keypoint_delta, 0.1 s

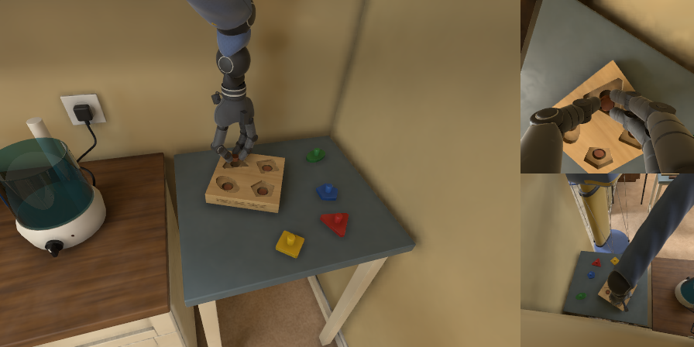R -49 484 622, 0 100 0, 76 0 65, 13, tips 0 -21 176, 15 13 178, -15 15 178. Base. Camera 551, 3 67 74, 100 -5 0

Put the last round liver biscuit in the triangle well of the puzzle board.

R500502500509500509490500492t500505499i500497499m500497499 B500500500
